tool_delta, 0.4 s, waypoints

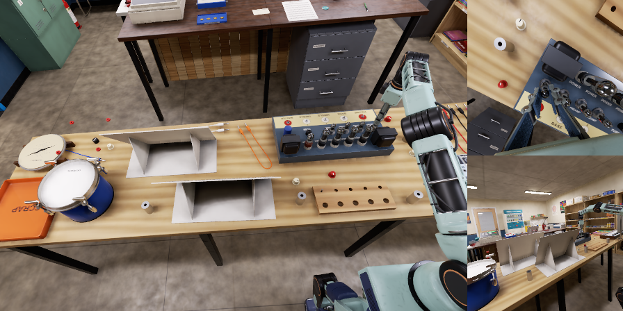R 593 819 744, 1 100 1, -67 1 -74, 19. Base. Camera 945, -5 82 57, 100 6 0

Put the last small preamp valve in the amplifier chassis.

R499500511500500500491 B500500500
